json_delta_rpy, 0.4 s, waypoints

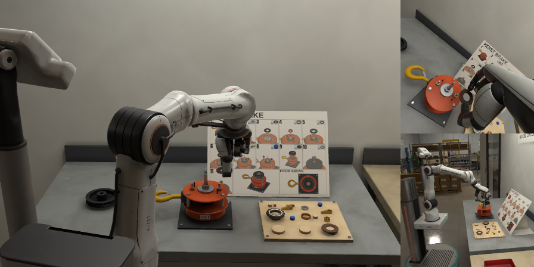R 622 -65 989, 0 -1 -100, 96 28 0, 24, tips 24 35 155, 24 98 156, 9 64 89, -15 60 80, -31 59 72. Base. Camera -734 -374 1648, 90 26 -36, 27 -96 0

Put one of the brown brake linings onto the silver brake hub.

{"arm": {"position": {"x": 5.6, "y": 59.7, "z": 4.8}, "rotation": {"roll": 0.4, "pitch": -0.2, "yaw": 2.7}, "grip": 0.07, "thumb": {"thumb_x": 1.0, "thumb_y": 6.8, "thumb_z": -2.1}, "index": {"index_x": 1.0, "index_y": -6.2, "index_z": -2.0}, "middle": {"middle_x": 0.0, "middle_y": -0.6, "middle_z": 0.3}, "ring": {"ring_x": -0.2, "ring_y": -0.4, "ring_z": 0.1}, "little": {"little_x": 0.8, "little_y": -0.3, "little_z": 0.3}}, "base": {"forward": -0.1, "left": 0.1, "turn_left": 0.0}}
